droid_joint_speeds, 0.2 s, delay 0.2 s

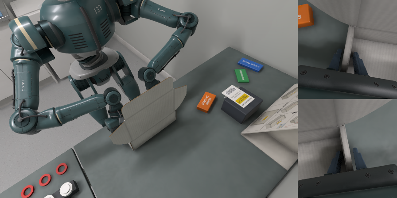R joints 60 31 -87 109 -145 93 76, 454 -120 24, 43 -19 -88, 0 -98 21, 30. L joints 74 31 -104 110 -139 82 84, 457 120 26, 45 14 -88, -4 -98 -18, 30. Torso joints 377. Base. Camera 832 -184 701, -56 31 -77, 60 79 -11

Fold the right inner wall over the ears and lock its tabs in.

[0.22, 0.10, 0.20, 0.38, 0.29, 0.34, -0.08, 0.67, 0.26, 0.10, 0.21, 0.36, 0.29, 0.35, -0.04, 0.67, 0.003, 0.000, 0.000, 0.00]
